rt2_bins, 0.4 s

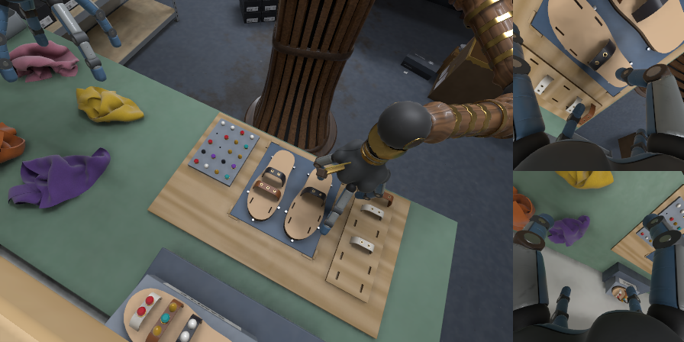R 555 -607 350, 28 1 -96, 47 87 14, 195, tips 0 -110 179, 109 0 179, 0 109 179, -109 0 179. L 665 64 123, 1 -2 -100, -35 -94 1, 91, tips 0 55 179, 146 0 157, 0 -55 179, -144 0 160. Camera 945 -174 743, -42 0 -91, -13 99 6

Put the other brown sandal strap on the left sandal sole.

0 128 128 128 128 128 128 0 128 128 128 128 128 128 128 128 128 128 128 128 119 205 128 129 128 128 136 128 128 128 128 128 128 128 128 128 128 128 128
